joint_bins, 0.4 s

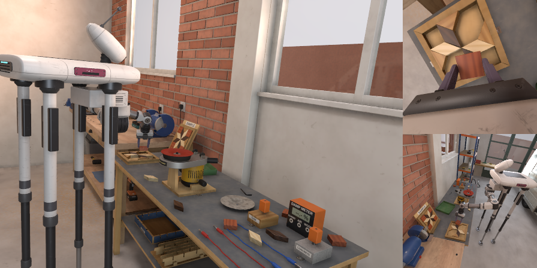R joints -86 100 103 107 104 73 -86, 674 340 117, 16 30 -94, 88 -47 0, 56. Torso joints 683. Base. Camera -621 -1395 646, 72 66 -19, 68 -72 9

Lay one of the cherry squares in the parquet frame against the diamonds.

113 120 135 88 124 120 147 105 128 128 128 128
